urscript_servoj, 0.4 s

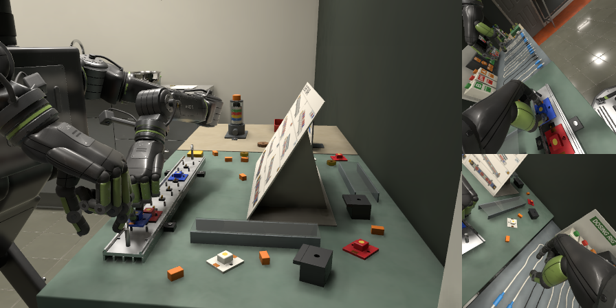R joints 78 70 -65 128 77 -71 30, 420 -223 151, 0 -1 -100, 88 47 0, 15, tips 15 26 124, 15 68 125, 6 44 75, -10 40 66, -21 39 60. L joints 68 36 -76 129 68 -65 15, 322 -9 59, 0 -1 -100, -24 97 -1, 6, tips 15 -33 124, 16 -63 125, 7 -44 63, -10 -42 56, -22 -41 51. Torso joints 376. Base. Camera 729 -573 368, -33 90 -28, 94 35 0
servoj([1.3638, 1.2287, -1.1314, 2.2330, 1.3450, -1.2434, 0.5260]) # right
rq_move(214) # right
set_thumb([0.015, 0.026, 0.124]) # right
set_index([0.015, 0.068, 0.125]) # right
set_middle([0.006, 0.044, 0.075]) # right
set_ring([-0.010, 0.040, 0.066]) # right
set_little([-0.021, 0.039, 0.060]) # right
servoj([1.1893, 0.6203, -1.3262, 2.2566, 1.1794, -1.1338, 0.2631]) # left
rq_move(239) # left
set_thumb([0.015, -0.033, 0.124]) # left
set_index([0.016, -0.063, 0.125]) # left
set_middle([0.007, -0.044, 0.063]) # left
set_ring([-0.010, -0.042, 0.056]) # left
set_little([-0.022, -0.041, 0.051]) # left
set_torso([0.376])
set_base([0.000, 0.000, 0.0000])

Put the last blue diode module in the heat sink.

rq_move(215) # right
set_thumb([0.015, 0.025, 0.125]) # right
set_index([0.015, 0.068, 0.126]) # right
set_middle([0.006, 0.044, 0.074]) # right
set_little([-0.021, 0.039, 0.059]) # right
servoj([1.1663, 0.6219, -1.3319, 2.2607, 1.1178, -1.1340, 0.3302]) # left
rq_move(255) # left
set_thumb([0.019, -0.065, 0.110]) # left
set_index([0.021, -0.032, 0.110]) # left
set_middle([0.007, -0.045, 0.063]) # left
set_ring([-0.011, -0.042, 0.056]) # left
set_little([-0.021, -0.041, 0.051]) # left
